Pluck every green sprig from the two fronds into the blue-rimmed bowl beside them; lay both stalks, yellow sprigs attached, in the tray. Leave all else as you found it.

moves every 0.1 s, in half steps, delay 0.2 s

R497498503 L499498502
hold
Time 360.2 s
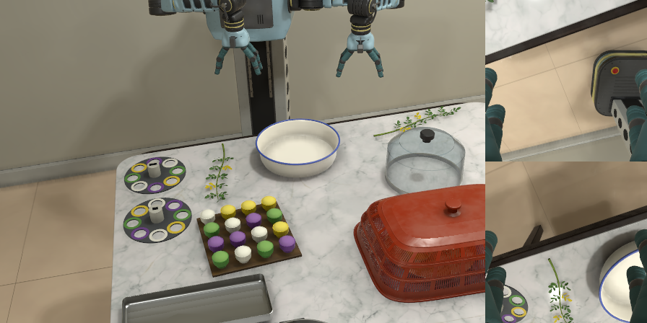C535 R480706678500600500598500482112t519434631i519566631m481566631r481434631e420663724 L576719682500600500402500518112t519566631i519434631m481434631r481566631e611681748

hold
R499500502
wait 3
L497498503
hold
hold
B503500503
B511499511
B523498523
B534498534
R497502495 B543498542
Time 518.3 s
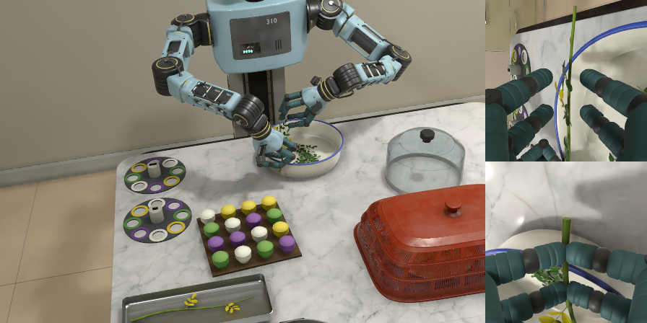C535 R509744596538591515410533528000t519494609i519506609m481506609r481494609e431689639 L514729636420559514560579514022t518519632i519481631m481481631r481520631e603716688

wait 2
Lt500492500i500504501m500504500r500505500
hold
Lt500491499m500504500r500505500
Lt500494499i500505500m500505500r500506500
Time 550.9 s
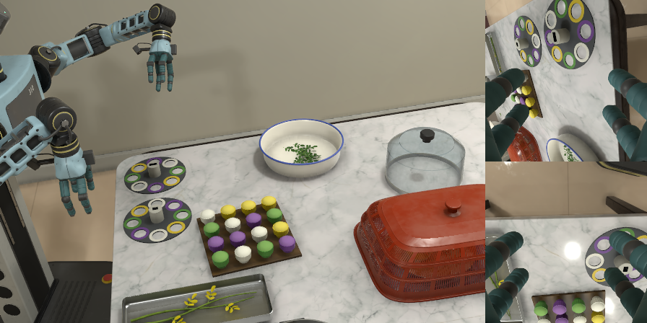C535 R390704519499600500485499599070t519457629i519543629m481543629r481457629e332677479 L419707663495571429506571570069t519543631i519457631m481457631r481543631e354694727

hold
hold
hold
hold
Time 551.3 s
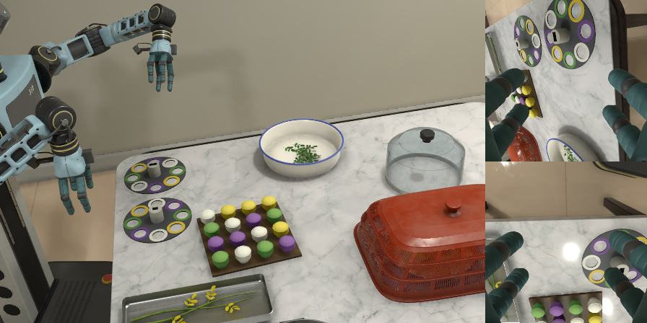C535 R390704520499600501485499599070t519457629i519543629m481543629r481457629e332677479 L419707663495571429506571570069t519543631i519457631m481457631r481543631e354694727

hold
hold
hold
hold
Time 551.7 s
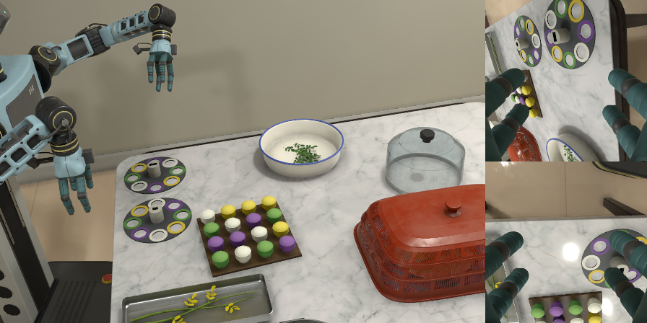C535 R390704520499600501485498599070t519457629i519543629m481543629r481457629e332677479 L419707663495571429506571570069t519543631i519457631m481457631r481543631e354694727

hold
hold
hold
hold
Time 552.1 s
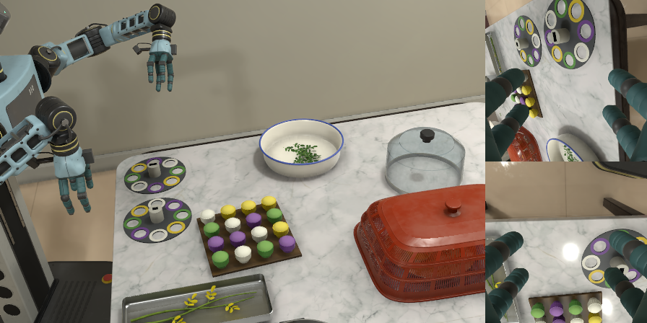C535 R390704520499600501485498599070t519457629i519543629m481543629r481457629e332677479 L419707663495571429506571570069t519543631i519457631m481457631r481543631e354694727

done
